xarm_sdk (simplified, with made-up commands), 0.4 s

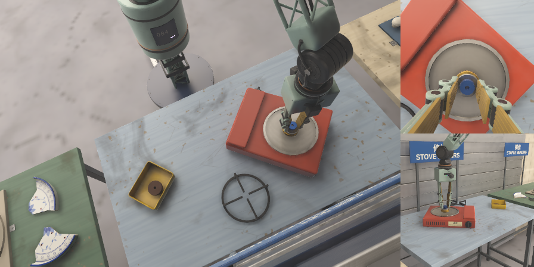R 863 237 124, 0 0 -100, 24 97 0, 38. Camera 1117 -103 943, -41 4 -91, 40 91 -14
arm.set_servo_cartesian([862.6, 237.4, 124.5, -179.9, 0.1, 166.1])
arm.set_gripper_position(183)

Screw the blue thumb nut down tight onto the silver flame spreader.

arm.set_servo_cartesian([862.7, 237.5, 124.5, -179.9, 0.1, 165.9])
arm.set_gripper_position(78)
